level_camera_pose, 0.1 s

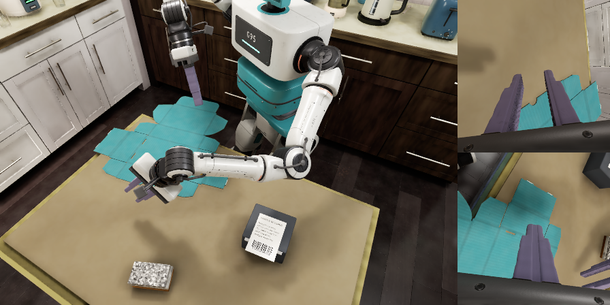R -97 556 714, 22 88 -43, -8 -42 -90, 0. L -271 679 453, -62 76 20, -66 -64 39, 32. Base. Camera 1632, 0 75 67, 100 0 0
R476639428522588457492458410000 L432670363438576520434436539032 B500500500

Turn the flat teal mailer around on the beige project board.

R475651420527581448477453415000 L427670375442578523421439507000
